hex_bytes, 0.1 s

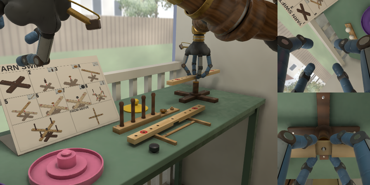R 313 249 1335, -1 100 1, 100 1 0, 49, tips 0 -34 178, 34 -1 178, -2 35 178, -36 1 178. L -261 25 517, -64 58 50, 54 81 -24, 70, tips 0 45 179, 45 0 179, 0 -45 179, -45 0 179. Base. Camera 382, 0 25 97, 100 0 0

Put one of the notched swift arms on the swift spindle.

8047FC83F800800800D2D800800800800800800800800800800800800800800800800800800A49800800800800800800800800800800800800800800800
